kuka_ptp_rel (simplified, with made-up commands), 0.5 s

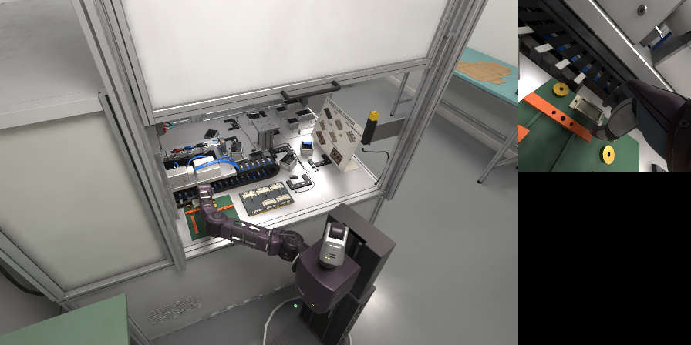R joints 102 47 99 69 -98 -40 -9, 162 -751 48, 0 0 -100, -30 -95 0, 25, tips 12 14 105, 13 65 105, 5 36 62, -8 34 56, -18 33 51. Torso joints 598. Base. Camera 551 264 1252, -44 -57 -69, -79 61 0

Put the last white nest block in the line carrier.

PTP_REL {A1 0.94, A2 2.56, A3 2.24, A4 -2.52, A5 -0.44, A6 2.00, A7 -2.47}
